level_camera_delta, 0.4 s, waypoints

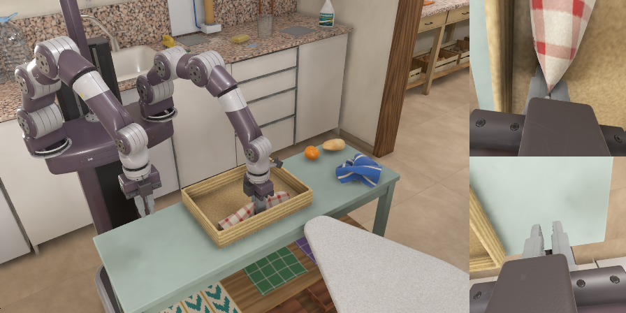R -275 688 809, -1 100 0, -85 0 -52, 15. L 36 815 942, 0 100 0, -53 0 85, 8. Base. Camera 844, -3 55 84, 100 5 0

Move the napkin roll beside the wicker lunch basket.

R500500500 L499504502500500500496 B500500500
